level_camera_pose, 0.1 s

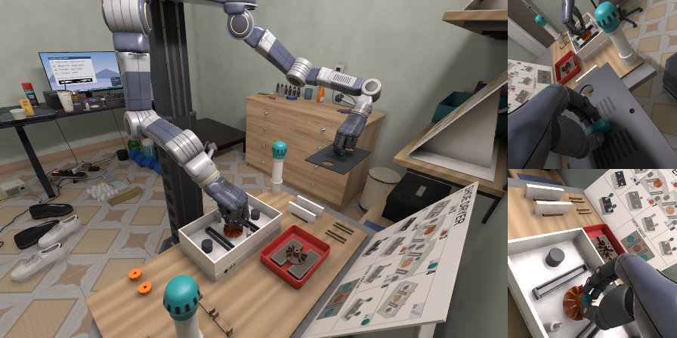R -40 445 514, 0 100 0, 97 0 -23, 11, tips 15 32 125, 24 59 126, 6 58 126, -9 40 61, -21 40 55. L 338 367 826, 0 100 0, 69 0 73, 9, tips 15 -35 124, 24 -59 125, 6 -59 125, -10 -41 59, -20 -38 54. Base. Camera 529, 2 48 88, 100 -4 0
R490611379500600500597500477011t500500500i500500500m500500500r500500500l500500500 L585592456500600500569500573009t500500500i500500500m500500500r500500500l500500500 B500500500

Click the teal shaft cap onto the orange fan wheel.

R490607379500600500597500477018t500496500i500504500m500504500 L585592456500600500568500573000t502481493i498509497m499510495r500500499
